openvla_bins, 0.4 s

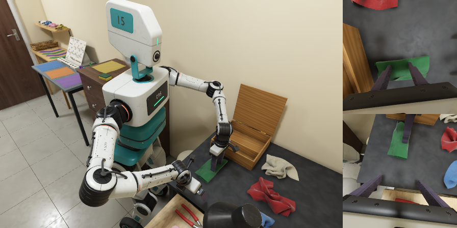R 101 360 925, 28 57 77, 74 39 -55, 128. L 249 285 1070, 0 82 58, -68 42 -60, 59. Base. Camera 883, 0 -82 -58

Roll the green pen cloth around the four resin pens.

128 128 128 128 128 128 255 133 133 125 128 128 128 118 128 128 128
